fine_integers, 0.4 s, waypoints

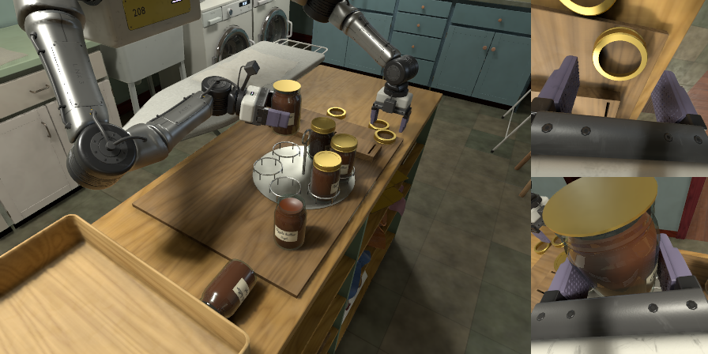R 439 30 232, 89 42 -16, 42 -91 0, 71. L 598 407 71, 0 0 -100, 100 0 0, 82. Base. Camera 837 -653 658, -43 65 -62, 83 56 0
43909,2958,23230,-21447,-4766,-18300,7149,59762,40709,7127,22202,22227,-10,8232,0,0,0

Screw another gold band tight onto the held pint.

43960,2986,23371,-21419,-4760,-18328,5892,59936,40545,2663,22195,22211,-20,8232,-1,-2,0
